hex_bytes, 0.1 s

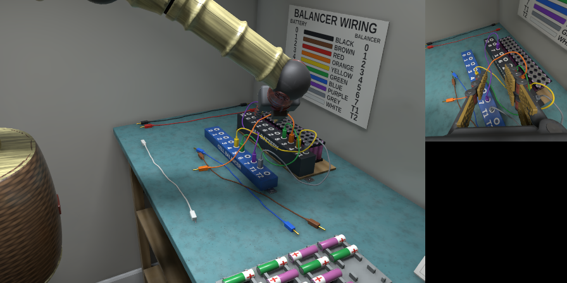R 155 392 939, -1 60 80, 100 0 2, 40. Base. Camera 576, 0 45 89, 100 0 0

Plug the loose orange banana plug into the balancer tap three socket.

8107D480690C7826F6B32800800800
